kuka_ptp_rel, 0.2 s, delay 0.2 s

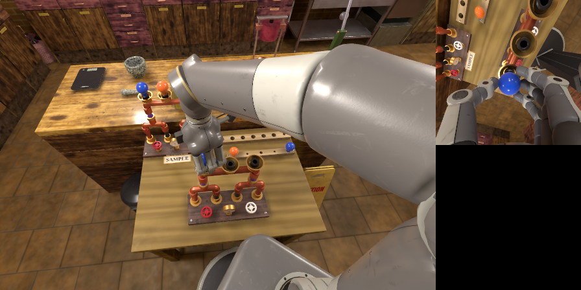R joints -32 6 35 114 -25 72 172, 245 401 399, 1 0 -100, -53 -85 -1, 42, tips 0 -31 176, 30 24 177, 0 34 179, -30 23 177. Torso joints 844. Base. Head 32 55. Camera 1 196 922, 48 30 -82, 53 -85 0

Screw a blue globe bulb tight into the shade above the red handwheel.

PTP_REL {A1 0.13, A2 -0.13, A3 0.03, A4 0.23, A5 0.24, A6 -0.02, A7 -0.67}
GRIP(47.2)
SET_thumb({thumb_x 0.0, thumb_y -3.6, thumb_z 0.5})
SET_index({index_x 0.0, index_y 3.2, index_z 0.0})
SET_middle({middle_x 0.0, middle_y 4.6, middle_z 0.5})
SET_ring({ring_x 0.0, ring_y 3.2, ring_z 0.0})
